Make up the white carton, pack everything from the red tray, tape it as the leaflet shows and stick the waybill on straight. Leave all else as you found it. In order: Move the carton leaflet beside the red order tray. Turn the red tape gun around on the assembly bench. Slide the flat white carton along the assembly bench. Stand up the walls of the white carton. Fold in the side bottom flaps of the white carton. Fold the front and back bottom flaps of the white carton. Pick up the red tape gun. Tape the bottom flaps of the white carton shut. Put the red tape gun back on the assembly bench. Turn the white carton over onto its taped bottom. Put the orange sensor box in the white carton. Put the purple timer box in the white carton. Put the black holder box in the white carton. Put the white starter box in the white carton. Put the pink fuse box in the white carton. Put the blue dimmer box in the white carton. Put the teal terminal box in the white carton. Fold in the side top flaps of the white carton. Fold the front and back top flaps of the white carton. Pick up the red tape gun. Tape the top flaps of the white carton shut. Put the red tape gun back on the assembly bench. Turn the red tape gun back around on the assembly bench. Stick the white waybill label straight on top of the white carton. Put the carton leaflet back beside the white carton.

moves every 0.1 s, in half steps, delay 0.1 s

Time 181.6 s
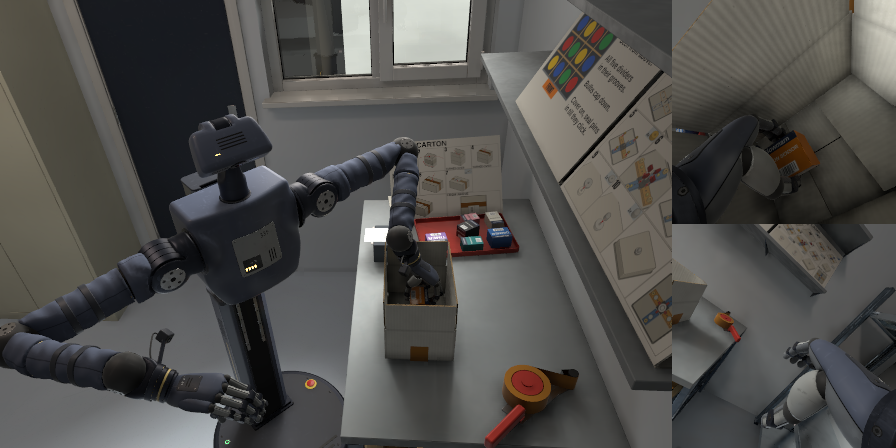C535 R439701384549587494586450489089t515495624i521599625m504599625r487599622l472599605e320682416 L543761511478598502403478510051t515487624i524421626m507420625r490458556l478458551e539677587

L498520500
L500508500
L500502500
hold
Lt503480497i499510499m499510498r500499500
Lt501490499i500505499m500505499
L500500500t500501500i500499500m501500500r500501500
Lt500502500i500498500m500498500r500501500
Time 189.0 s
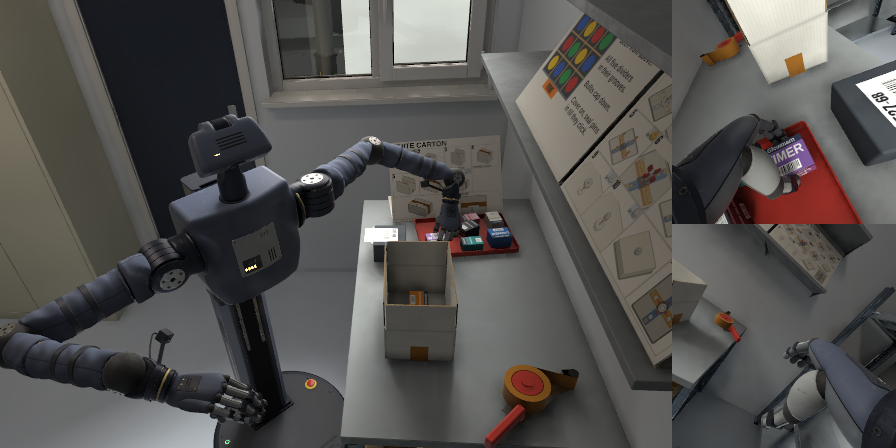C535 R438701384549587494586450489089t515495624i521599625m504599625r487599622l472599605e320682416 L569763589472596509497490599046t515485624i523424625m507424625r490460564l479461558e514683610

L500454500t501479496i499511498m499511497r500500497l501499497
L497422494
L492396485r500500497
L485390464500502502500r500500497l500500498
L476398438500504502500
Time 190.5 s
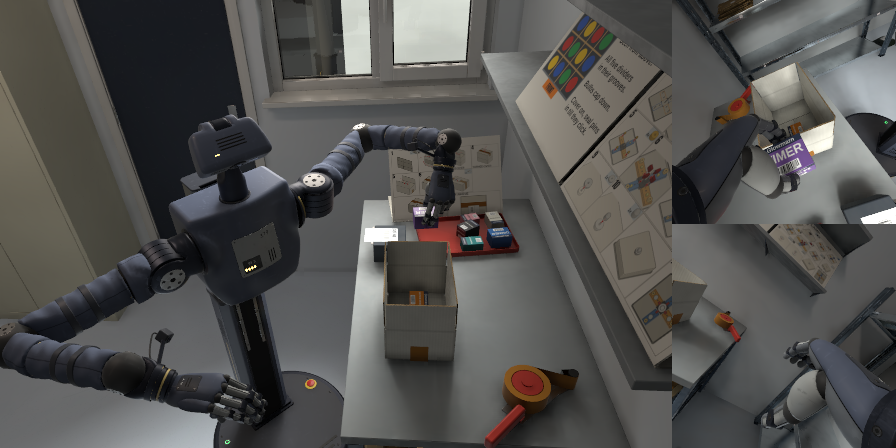C535 R438701384549587494586450489089t515495624i521599625m504599625r487599622l472599605e320682416 L547704536473596512505489599045t515484624i523424625m506424625r490458556l478458551e513673611

L455500383498504500500
L453502383
L453500383498502500500
L455500381498502500500
L455502381498504500500
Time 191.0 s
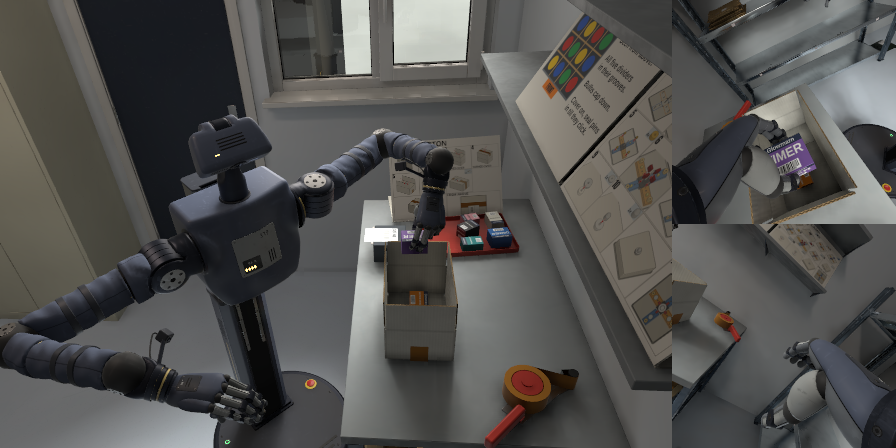C535 R438701384549587494586450489089t515495624i521599625m504599625r487599622l472599605e320682416 L536704508474596512507489599045t515484624i523424625m506424625r490458556l478458551e531675596

L453502383500504500500
L463500409
L482500455
L495500491498500500500
hold
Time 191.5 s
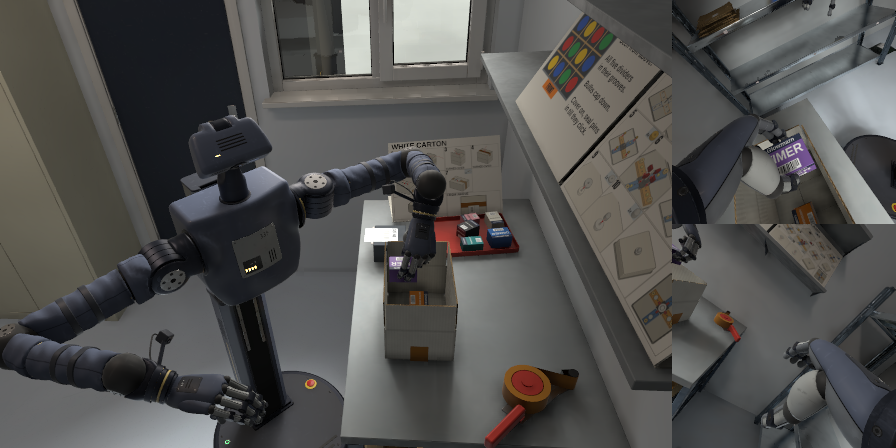C535 R439701384549587494586450489089t515495624i521599625m504599625r487599622l472599605e320682416 L527705486474596513510489599045t515484624i523424625m506424625r490458556l478458551e543680580

L501498504
L502526500
L500574498
L498608498500500502500
L500618500498500502500
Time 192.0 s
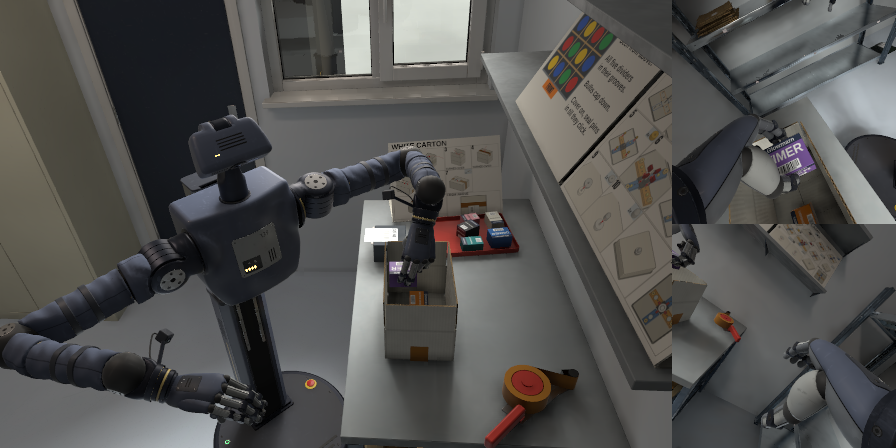C535 R438701384550587494586450489089t515495624i521599625m504599625r487599622l472599605e320682416 L527718486473595513510489599045t515484624i523424625m506424625r490458556l478458551e542680582

L500618502
L498616502
L496612499
L494610499e510514487
L494596501
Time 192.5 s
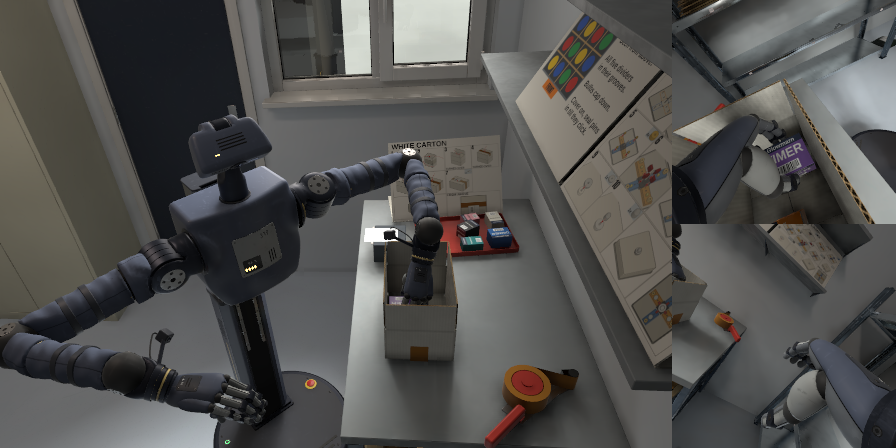C535 R438701384550587494586450489089t515495624i521599625m504599625r487599622l472599605e320682416 L526749486473595513510490599045t515484624i523424625m506424625r490458556l478458551e542684582

L498574502
L498554502
L500536500
L500522500
hold
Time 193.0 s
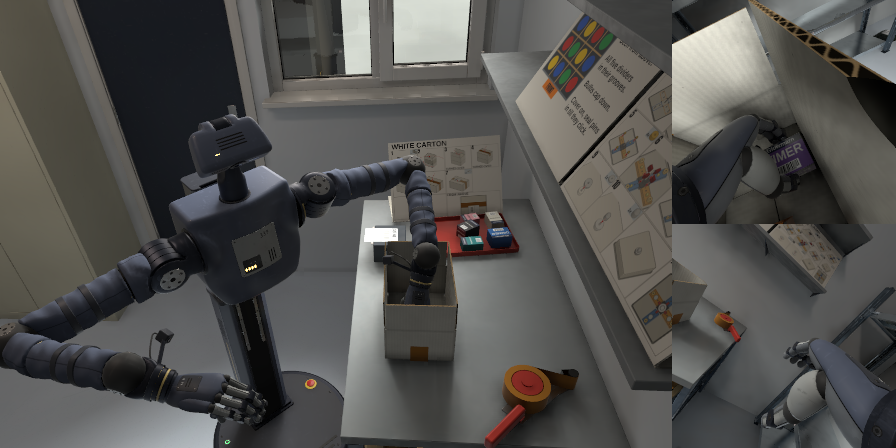C535 R438701384550587494586450489089t515495624i521599625m504599625r487599622l472599605e320682416 L526762486473596512510490599045t515484624i523425625m506424625r490458556l478458551e543687579

hold
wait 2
Lt500489498i500505499m500505499
L500500500t499500500i500500501m500501500
Lt500501500i500498500m500498500
L502494502t500502500i500497500m500497500
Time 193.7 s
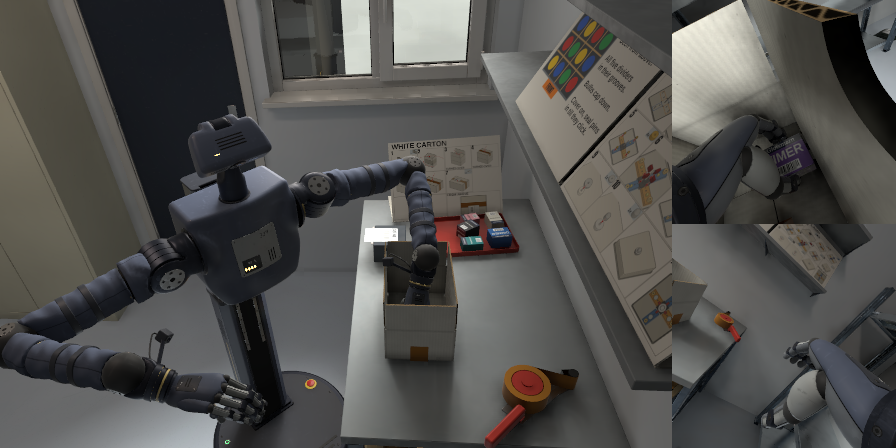C535 R438701384550587494586450489089t515495624i521599625m504599625r487599622l472599605e320682416 L526762486473596512510490599048t515486624i524423626m506423625r490458556l478458551e543687579

L503470504t500503500i500496500m500496500
L505438507t500506500i500493500m500493500r500501502l500501501
L514408518t500505500r500503503l501503503
L520386529r500501506l500502505
L517374524i500498500r500501504l500501503
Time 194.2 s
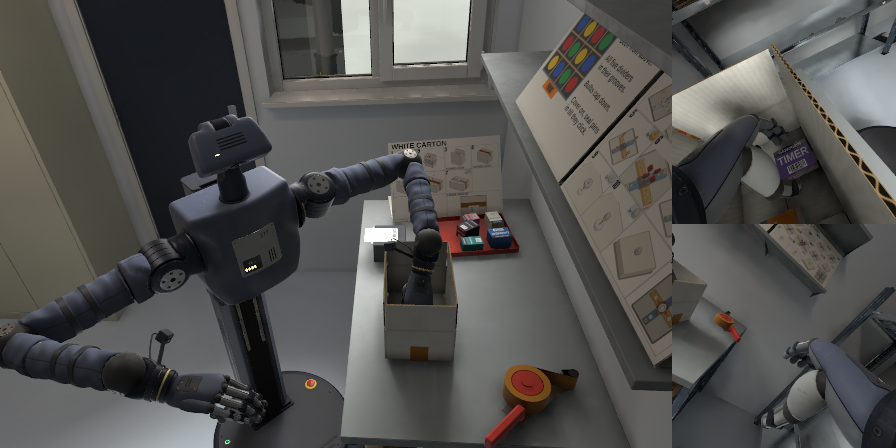C535 R438701384550587494586450489089t515495624i521599625m504599625r487599622l472599605e320682416 L530741491474596512510491599061t515492624i524416625m506415625r490460561l478461555e540681586

L508370513r500501503l500500502
L504368502r500500502l500499503
L503372504r500500502
L520394533500496498500r500500502
L540424568501490496500r500500502l501500501
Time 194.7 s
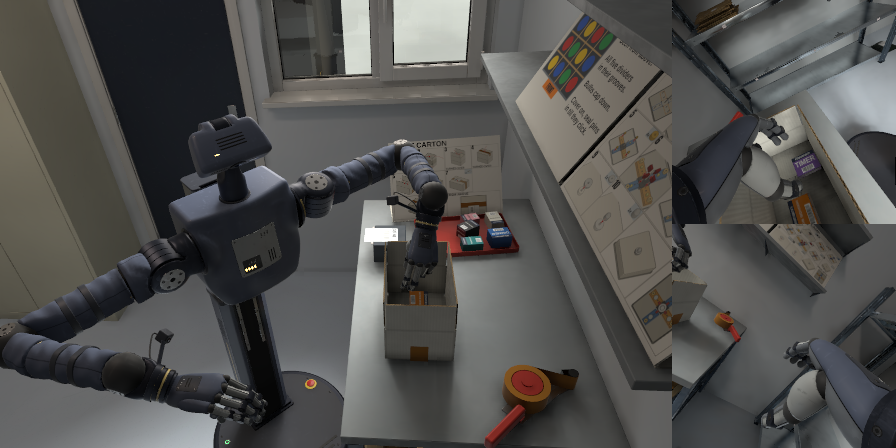C535 R439701384549587494586450489089t515495624i521599625m504599625r487599622l472599605e320682416 L532711494474596511509491599062t515492624i524415625m506415625r490460564l478460558e537677590

L556460596501486494500e438482571
L562486611499484492500r500499501e424484573
L568498614499482492500r500499501l500501501e418486570
L568500612499482492500e424488557
L568502612499484492500
